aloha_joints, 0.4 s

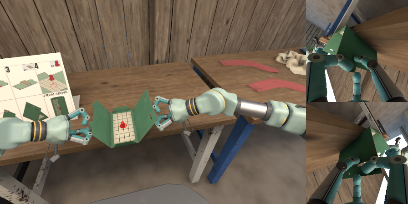R joints 68 58 -78 115 -97 34 123, 514 -112 82, 37 78 -50, -27 61 75, 10, tips 0 0 147, 16 10 108, -16 10 108. L joints 43 50 -42 115 -112 62 114, 512 121 80, 36 -77 -53, 26 63 -74, 9, tips 0 0 146, 16 -9 109, -16 -10 109. Torso joints 247. Base. Camera 108 -19 512, 75 -17 -64, -22 -97 0
[0.757, 0.875, -0.725, 2.007, -1.953, 1.090, 1.981, 0.06, 0.000, 0.000, 0.146, 0.016, -0.009, 0.109, -0.016, -0.010, 0.109, 1.190, 1.014, -1.366, 2.011, -1.691, 0.602, 2.150, 0.07, 0.000, 0.000, 0.147, 0.016, 0.010, 0.108, -0.016, 0.010, 0.108, 0.247, 0.000, 0.000, 0.000]

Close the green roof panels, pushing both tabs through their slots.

[0.886, 0.794, -0.817, 2.036, -2.115, 1.217, 2.128, 0.07, 0.000, 0.001, 0.147, 0.016, -0.009, 0.109, -0.017, -0.010, 0.109, 1.349, 0.916, -1.440, 2.034, -1.883, 0.783, 2.371, 0.07, 0.000, 0.001, 0.147, 0.016, 0.009, 0.109, -0.016, 0.010, 0.109, 0.248, 0.000, 0.000, 0.000]
